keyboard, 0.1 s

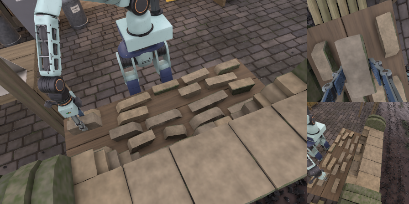R -425 751 435, 0 100 -1, -31 1 95, 59. Base. Camera 919, -8 81 58, 100 10 0

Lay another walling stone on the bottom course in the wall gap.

> d22 r3 s7 x15
